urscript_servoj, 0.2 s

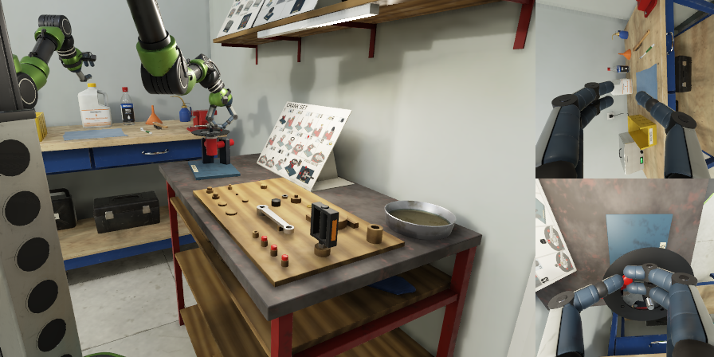R joints -14 26 74 -35 -80 -119, 659 -146 1025, 0 0 -100, -68 74 -1, 1, tips 0 -10 129, 12 7 131, -12 9 131. L joints 20 8 124 0 -99 0, 611 414 1241, 90 33 -30, -29 -10 -95, 30, tips 0 24 145, 12 -23 146, -12 -23 146. Torso joints 802. Base. Camera -504 -705 1223, 91 29 -30, 31 -95 1
servoj([-0.2363, 0.4549, 1.2987, -0.6124, -1.3977, -2.0799]) # right
rq_move(253) # right
set_thumb([0.000, -0.010, 0.129]) # right
set_index([0.012, 0.007, 0.131]) # right
set_middle([-0.012, 0.009, 0.131]) # right
servoj([0.3485, 0.1374, 2.1616, -0.0026, -1.7329, -0.0028]) # left
rq_move(195) # left
set_thumb([0.000, 0.024, 0.145]) # left
set_index([0.012, -0.023, 0.146]) # left
set_middle([-0.012, -0.023, 0.146]) # left
set_torso([0.802])
set_base([0.000, 0.000, 0.0000])

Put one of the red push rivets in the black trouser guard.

servoj([-0.2318, 0.4536, 1.2856, -0.6044, -1.3857, -2.0751]) # right
rq_move(255) # right
set_thumb([0.000, -0.008, 0.128]) # right
set_index([0.012, 0.006, 0.130]) # right
set_middle([-0.012, 0.007, 0.130]) # right
rq_move(194) # left
set_base([0.000, 0.000, -0.0002])
